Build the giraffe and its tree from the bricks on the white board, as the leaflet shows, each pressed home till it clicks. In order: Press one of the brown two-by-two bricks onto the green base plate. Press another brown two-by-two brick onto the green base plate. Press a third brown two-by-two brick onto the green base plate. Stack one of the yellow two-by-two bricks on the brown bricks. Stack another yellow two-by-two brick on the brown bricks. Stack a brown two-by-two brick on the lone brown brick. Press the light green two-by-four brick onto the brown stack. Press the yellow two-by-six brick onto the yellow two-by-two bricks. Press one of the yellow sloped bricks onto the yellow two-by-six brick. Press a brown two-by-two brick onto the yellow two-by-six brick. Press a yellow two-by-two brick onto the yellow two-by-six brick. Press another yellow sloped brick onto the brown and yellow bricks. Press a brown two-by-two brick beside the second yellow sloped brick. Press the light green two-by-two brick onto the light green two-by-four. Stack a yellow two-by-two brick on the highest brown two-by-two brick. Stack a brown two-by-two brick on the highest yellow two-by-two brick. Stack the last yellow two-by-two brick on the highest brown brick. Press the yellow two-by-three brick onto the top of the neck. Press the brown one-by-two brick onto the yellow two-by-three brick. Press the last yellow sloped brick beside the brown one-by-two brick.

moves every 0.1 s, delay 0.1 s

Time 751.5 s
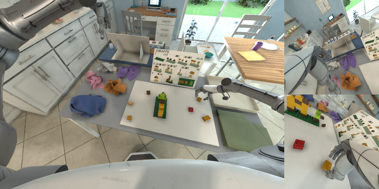C553 R622668368500600500424500565045t514520634i526581635m507582635r489544572e646575277 L456552388500600500506500400103t509510633i525388635m506387635r489387631e389538317

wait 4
R499498499
R498498499
hold
hold
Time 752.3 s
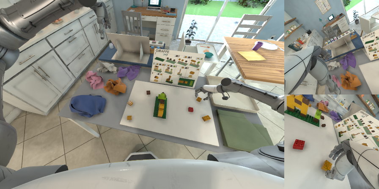C553 R621668368500600500424500565045t514520634i526581635m507582635r489544572e646575276 L456552388500600500506500400103t509510633i525388635m506387635r489387631e389538317

hold
R500506500t501504500i500497500m500496500
R501513500t501507500i500494500m500493500
R500512499t502510500i500491500m500490500e495508506
R500507499t502510500i500490500m500495500
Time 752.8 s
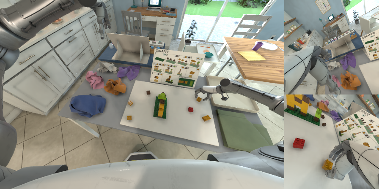C553 R622671368500600500424500565039t514523634i526579635m507578635r489544572e645578277 L456552388500600500506500400103t509510633i525388635m506387635r489387631e389538318

R499502499t500503500i500496500m500495500
Rt500499500i500501500m500499500
Rt501511497i499496499m499493498r500500498
Rt502524492i498489497m499489495r500500497
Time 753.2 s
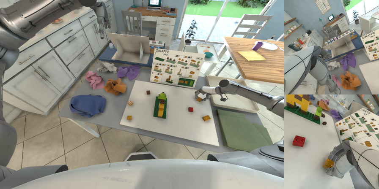C553 R622673368500600500424500565029t515527634i526573635m507573636r489544572e645578278 L456552388500600500506500400103t509510633i525388635m506387635r489387631e389538318

Rt503532488i498484495m499485493r500500497
R499496499t503530489r500500497
R497488499t503530489i498484495m500484494r500500497
R493481498500499500500t503530489r500500497
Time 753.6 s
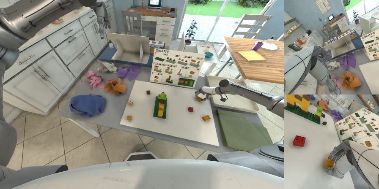C553 R622672368500600500424500565026t515530633i525572635m506572635r489544568e645578278 L456552388500600500506500400103t509510633i525388635m506387635r489387631e389538317

R482476495500497500500t503530489r500500497
R469474491500495500500t503530489r500501497
R454471488500492500500t502530489r500501497
R444468485500490500500t502529490i498485496r500501497
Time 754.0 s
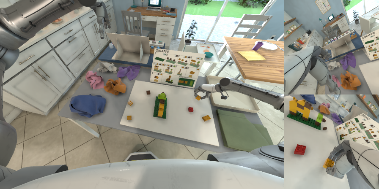C553 R615664366501600500422500562026t515530634i525572635m507572635r489544564e647571276 L456552388500600500506500400103t509510633i525388635m506387635r489387631e388538317

R438466484500489501500t502529490m499485494r500501497e501485505
R434467482500488501500t502529490i498486496e498490510
R431471482500488501500t502528490r500501499e494499515
R430475482500488500500t502527491m499486495e491507518
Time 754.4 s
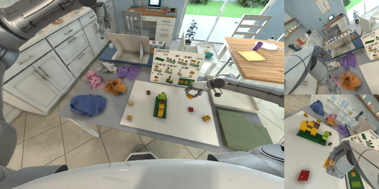C553 R589650360501600500413500549026t515530634i525572635m507572635r489546561e648564277 L456552388500600500506500400103t509510633i525388635m506387635r489387631e389538318

R430479482499488501500t502527491i499487496e487513523
R431484482499488501500t502526491e483518527
R436490483500489501500t502526491
R445495486500490500500t501525492m499487495
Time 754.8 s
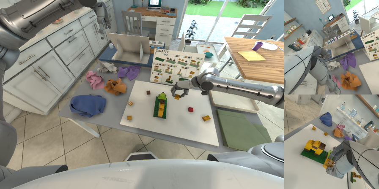C553 R560642353501600500406501533026t515530634i526572635m507572635r489546561e644569286 L456552388500600500506500400103t509510633i525388635m506387635r489387631e389538318

R456501488500492500500t501525492i498488497
R465506490500494501500t501525492
R479510493500496501500t501525492
R491511496t501525492i498488496
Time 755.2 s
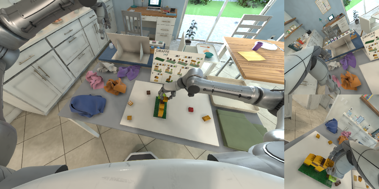C553 R540642348501600500402501522026t515530634i526572635m507572635r489546561e636578294 L456552388500600500506500400103t509510633i525388635m506387635r489387631e389538317

R496508499t501524492
R498504500t501524492
Rt501525492
Rt502527490i499487496m499486494
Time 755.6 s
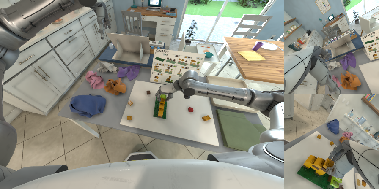C553 R538646347500600500402500520026t515530634i525572635m507572635r489546561e634581295 L456552388500600500506500400103t509510633i525388635m506387635r489387631e389538317

Rt502528490
Rt502528490i498486496m499485494
Rt502529490
Rt502529490
Rt502529490
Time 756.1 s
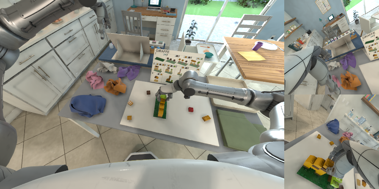C553 R538646347500600500402500520026t515530634i526572635m507572635r489546561e634581295 L456552388500600500506500400103t509510633i525388635m506387635r489387631e389538317

Rt502528490m499486494
Rt501528490
R500500499t501527490i499487496
Rt501527491
Rt501528491
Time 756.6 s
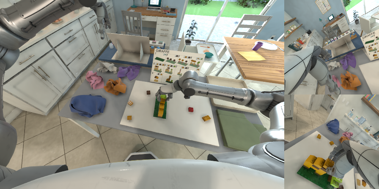C553 R538646347500600500402500520026t515530634i526572635m506572635r489546561e634581295 L456552388500600500506500400103t509510633i525388635m506387635r489387631e389538317

Rt501528490
Rt501528490
R500499498500499500500t501527491m500486495
Rt501527491
R500499498500499500500t501527491
Rt501527491
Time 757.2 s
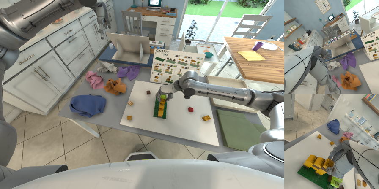C553 R538646347500600500402500519026t515530634i526572635m507572635r489546561e634581295 L456552388500600500506500400103t509510633i525388635m506387635r489387631e389538317

R499500500t501526491
R498502501t501526491
R499504500t501526492i498488497m499487495
R500506498t501526492
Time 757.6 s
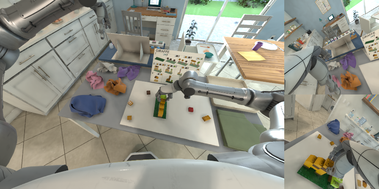C553 R538646347500600500402500519026t515530634i526572635m507572635r489546561e634581296 L456552388500600500506500400103t509510633i525388635m506387635r489387631e389538318

R500507497t501526492
R501509497t501526491
R501508498t501526491i498488496
R501507498t501526491
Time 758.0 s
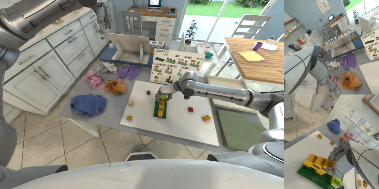C553 R538648348500600500402500519026t515530634i526572635m507571635r489546561e634582296 L456552388500600500506500400103t509510633i525388635m506387635r489387631e389538318

Rt501529490i498486496m499485495
Rt501530489m499485494
Rt501530489
R500506498t500516496i499493498m499492497
R500504498t500499500i499500500m500499500
R500503498i500501500m500501500
R500501498
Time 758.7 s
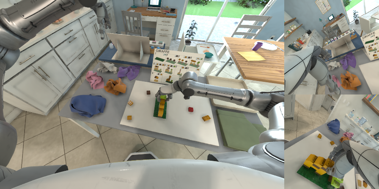C553 R538648348500600500402500518027t515529634i526572635m507572635r489546561e634582296 L456552389500600500506500400103t509510633i525388635m506387635r489387631e389538318

R500498498t500500499i500501500m500501500
R499496498t500499500i500501500m500501500
R498492499t499496500i500505500m500505500
R498485501500499500500t499492501i500509500m500509500r500498505
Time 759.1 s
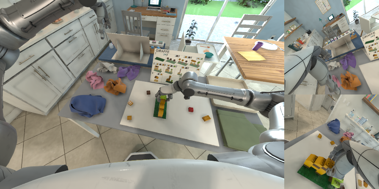C553 R538648347500600500402500519031t515527633i526574635m507574635r489546561e634582295 L456552388500600500506500400103t509510633i525388635m506387635r489387631e389538317

R495482507500498500500i500507500m500507500r500499506
R490484517500497500500t499496500r500499506
R485492525500495500500r500499506
R482501530500494500500
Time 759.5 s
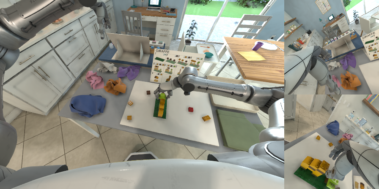C553 R536642351500600500401500516046t514520634i526582635m507582635r489545566e632579300 L456552388500600500506500400103t509510633i525388635m506387635r489387631e389538318

R478513535500493500500r500499504
R475524541501492500500
R474532543501492500500
R474536543501492500500
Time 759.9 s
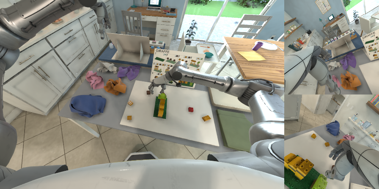C553 R527647366500600499400500505045t514520634i526582635m507582635r489543571e618583312 L456552388500600500506500400103t509510633i525388635m506387635r489387631e389538317

R477535538501492499500
R482531530502494499500
R487525521502496500500
R493519511
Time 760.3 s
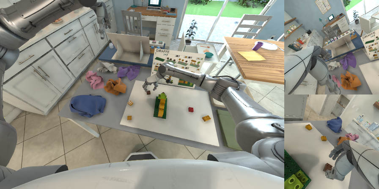C553 R517662382500600499400500494046t514520634i526582635m507582635r489543571e597590322 L456552388500600500506500400103t509510633i525388635m506387635r489387631e389538317

R498512504
R501507501501500499500
hold
R500500499
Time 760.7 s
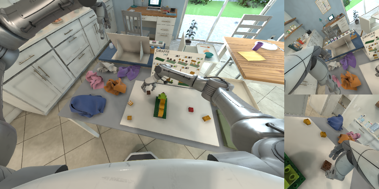C553 R515668386500600500400500492046t514520634i526582635m507582635r489543571e590592324 L456552388500600500506500400103t509510633i525388635m506387635r489387631e389538317

hold
hold
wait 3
R501499498
hold
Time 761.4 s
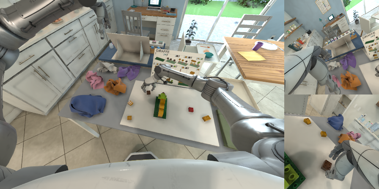C553 R515668386500600500400500492046t514520634i526582635m507582635r489543571e589593324 L456552388500600500506500400103t509510633i525388635m506387635r489387631e389538317

R501499499
hold
hold
hold
R500505499t500503500i500497500m500497500
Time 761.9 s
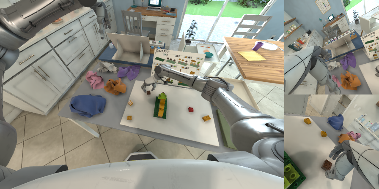C553 R516668386500600500400500492046t514520634i526582635m507582635r489543571e590593324 L456552388500600500506500400103t509510633i525388635m506387635r489387631e389538317

R500511498t501506500i500494500m500493500
R500511498t501509500i500491500m500490500
R500507499t502510500i500489500m500490500
R500503499t500506499i500497499m499497499r500500499
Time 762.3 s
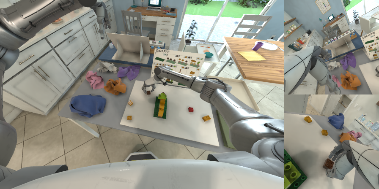C553 R516672386500600500400500492035t514525634i526576635m507575635r489543571e588594323 L456552388500600500506500400103t509510633i525388635m506387635r489387631e389538317

Rt501516496i499493498m499493497r500500497
Rt503528490i498489496m499488494
Rt503529489i498487496m500486494r500500497
R500498499t503529490i498485496m500485495r500500497
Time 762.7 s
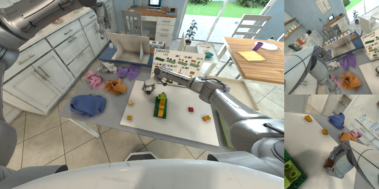C553 R516673386501600500400501492027t515530633i526573635m507572635r489544569e588595323 L456552388500600500506500400103t509510633i525388635m506387635r489387631e389538317

R500496498t502528490r500500497
R501487497t502528490r500500497e504493503
R503478494500501500500t502529490r500501497e513488502
R508468485500503500500t502529490r500501497
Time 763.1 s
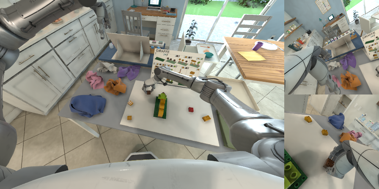C553 R516671386501600500400501492026t515530633i525572635m508572635r489544566e589593323 L456552388500600500506500400103t509510633i525388635m506387635r489387631e389538317

R515460474500505501500t502529490r500501497
R521454465500507501500t502529490r500501497
R523451460500508500500t502529490
R524452457499508500500t502529490r500501499
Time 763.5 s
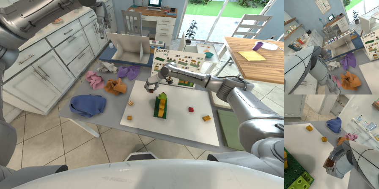C553 R521655376500600501400500499026t515530633i525572635m508572635r489545562e607586318 L456552388500600500506500400103t509510633i525388635m506387635r489387631e389538317

R524457457499508500500t502529490r500501499
R523470459499508500500t502529490
R521483463499507501500t502529490
R519495466498506501500t502529490
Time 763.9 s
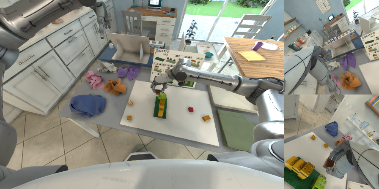C553 R531637359501600502401501511026t515530634i525572635m508572635r489546560e627577307 L456552388500600500506500400103t509510633i525388635m506387635r489387631e389538317

R516504471499506500500t502529490
R510510481499504500500t502529490
R504512490t502529490
R501509497t502528490
